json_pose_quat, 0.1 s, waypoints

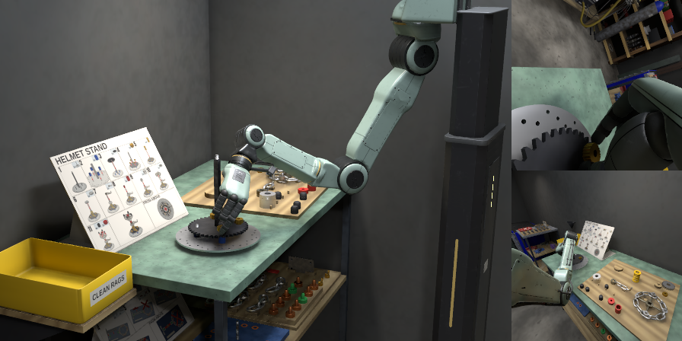R 415 544 66, 34 27 -90, -56 83 4, 13, tips 20 33 149, 20 79 150, 8 53 90, -13 48 79. Camera -607 2163 763, 48 -84 -27, -87 -49 0
{"arm": {"position": [0.415, 0.544, 0.066], "rotation": [0.207, -0.281, 0.934, 0.082], "gripper": 0.013, "thumb": [0.020, 0.033, 0.149], "index": [0.020, 0.079, 0.150], "middle": [0.008, 0.053, 0.090], "ring": [-0.013, 0.048, 0.079]}}

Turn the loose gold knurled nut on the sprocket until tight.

{"arm": {"rotation": [0.207, -0.231, 0.948, 0.070], "gripper": 0.000, "thumb": [0.021, 0.048, 0.145], "index": [0.022, 0.065, 0.146], "middle": [0.008, 0.053, 0.086], "ring": [-0.013, 0.048, 0.076]}}
